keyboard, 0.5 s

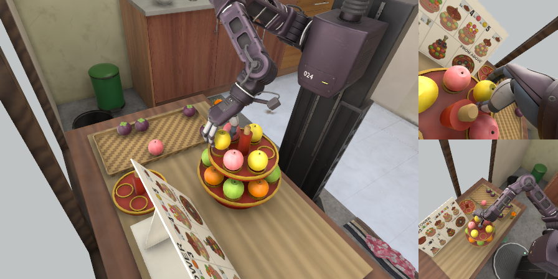R 58 456 504, 1 100 0, -90 0 -44, 43, tips 13 11 105, 20 67 105, 5 66 105, -8 35 49, -18 35 44. Base. Camera 659, 4 67 74, 100 -6 0

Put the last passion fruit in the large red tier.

> d1 f15 w2 x15
